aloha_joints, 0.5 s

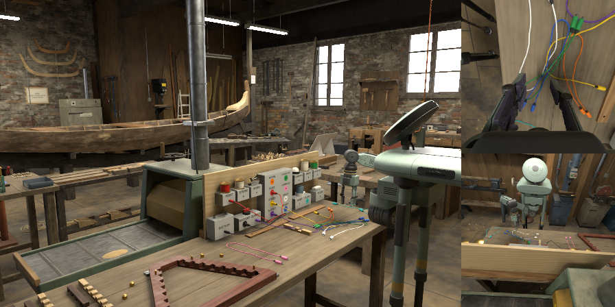R joints 102 104 -58 129 125 -102 -56, 485 -150 134, 0 7 -100, 100 4 0, 45. Torso joints 588. Base. Camera -392 1554 698, 71 -68 -16, -70 -72 -2
[1.773, 1.818, -1.015, 2.249, 2.187, -1.774, -0.976, 0.37, 0.588, 0.000, 0.000, 0.000]

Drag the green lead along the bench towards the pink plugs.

[2.080, 1.685, -1.091, 2.332, 2.004, -1.825, -1.855, 0.37, 0.587, 0.000, 0.000, 0.000]
